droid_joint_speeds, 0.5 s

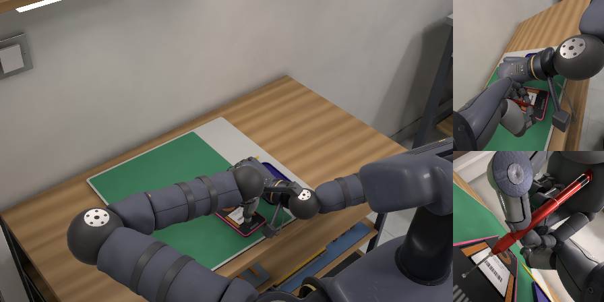R joints 69 24 -96 102 -25 -50 84, 608 68 837, 73 24 -64, 46 51 73, 0, tips 35 65 102, 20 42 63, 5 40 64, -10 38 59, -22 37 55. L joints 98 42 -101 125 59 -66 67, 471 78 852, -3 3 -100, -91 41 4, 0, tips 18 -34 106, 20 -54 108, 7 -45 62, -10 -43 56, -22 -42 51. Torso joints 563. Base. Camera -283 470 1796, 69 -31 -66, -39 -92 2

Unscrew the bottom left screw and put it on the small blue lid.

[0.00, 0.00, 0.00, 0.00, 0.00, 0.00, 0.00, 1.00, 0.000, 0.000, 0.000, 0.000, 0.000, 0.000, 0.000, 0.000, 0.000, 0.000, 0.000, 0.000, 0.000, 0.000, 0.000, -0.02, -0.12, 0.03, 0.01, -0.08, -0.33, 0.48, 1.00, 0.000, 0.000, 0.000, 0.000, 0.000, 0.000, 0.000, 0.000, 0.000, 0.000, 0.000, 0.000, 0.000, 0.000, 0.000, 0.000, 0.000, 0.000, 0.000]
